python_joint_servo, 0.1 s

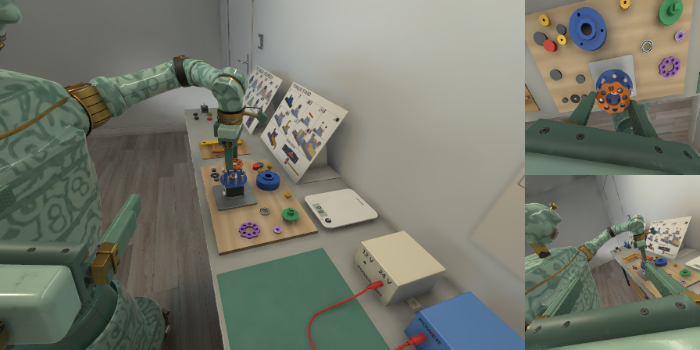R joints 60 60 -24 118 -52 77 -65, 394 -153 1156, -20 98 -8, 97 19 -13, 110. L joints 121 59 -100 113 -116 112 16, 471 285 967, 0 1 -100, -1 -100 -1, 58. Torso joints 234. Camera 599 -321 1322, -5 83 -55, 100 9 5
right.servo_j([1.049, 1.040, -0.416, 2.058, -0.905, 1.352, -1.135])
right.gripper.move(0.110)
left.servo_j([2.108, 1.037, -1.753, 1.969, -2.025, 1.951, 0.276])
left.gripper.move(0.058)
torso.move(0.234)

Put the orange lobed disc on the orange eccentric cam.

right.servo_j([1.047, 1.041, -0.415, 2.059, -0.904, 1.351, -1.135])
left.servo_j([2.091, 1.035, -1.746, 1.976, -2.026, 1.934, 0.312])
left.gripper.move(0.047)
